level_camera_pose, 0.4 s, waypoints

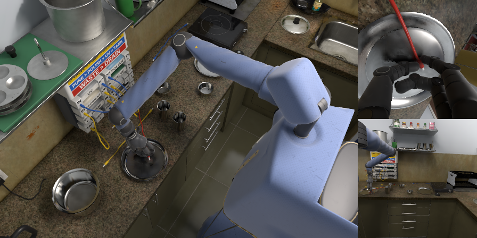R -168 1481 751, 33 94 -12, 91 -35 -22, 0, tips 0 -6 166, 15 15 178, -15 -25 119. Base. Camera 1502, 0 83 55, 100 0 0
R458870438533594488591465478000t500500500i500500500m500500500 B500500500

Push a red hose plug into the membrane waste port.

R459861438529595488590468470000t500514491i500482494
